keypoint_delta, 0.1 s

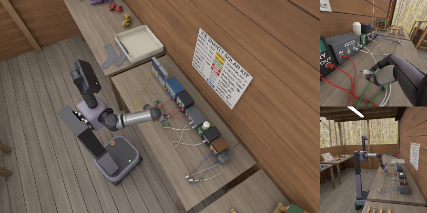R 73 1458 771, 60 72 35, 51 0 -86, 2, tips 13 29 104, 14 49 106, 6 38 52, -8 36 47. Base. Camera 2340, 1 86 52, 100 -1 0

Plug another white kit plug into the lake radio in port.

R500500499503500497498500505t503528487i505473486m500500500r500499501 B491456501
